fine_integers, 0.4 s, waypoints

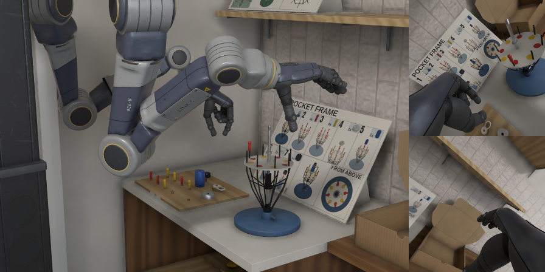R 380 -359 377, 57 -10 -82, 81 -14 58, 96, tips 15 -12 123, 21 106 124, 4 106 125, -13 107 122, -28 104 102. L 520 99 221, 0 -1 -100, -85 53 -1, 7, tips 15 -31 124, 15 -62 126, 6 -44 74, -10 -40 66, -22 -39 59. Base. Camera -487 -1110 597, 60 76 -24, 78 -62 0
38010,-35873,37722,20017,16944,5357,9600,1496,-1203,12306,2111,10565,12424,396,10633,12532,-1253,10669,12162,-2814,10436,10223,52033,9868,22092,15296,-27416,189,665,1504,-3134,12441,1528,-6199,12559,649,-4398,7390,-1004,-4015,6589,-2162,-3944,5905,0,0,0

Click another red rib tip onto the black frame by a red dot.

38009,-35886,37707,20011,16942,5360,9600,1492,-1200,12307,2112,10562,12425,393,10631,12533,-1256,10666,12164,-2816,10434,10224,52394,22850,14691,17842,-25833,102,698,1508,-3136,12468,1495,-6297,12589,646,-4388,7389,-1010,-4044,6525,-2139,-3945,5908,-8,-11,1
